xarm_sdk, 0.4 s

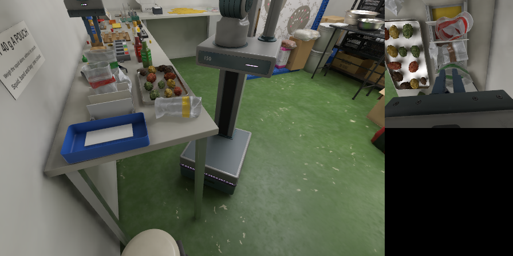R 445 -410 1055, 0 0 -100, 71 -70 0, 14. Base. Camera 938 211 1236, -68 -31 -66, -42 91 0
arm.set_servo_cartesian([445.5, -410.4, 1055.4, -179.9, 0.2, 45.2])
arm.set_gripper_position(106)
base.move(0.0, 0.0, 0.0)

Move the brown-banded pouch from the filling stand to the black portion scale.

arm.set_servo_cartesian([439.2, -400.2, 1043.1, -183.3, 1.3, 45.4])
arm.set_gripper_position(415)
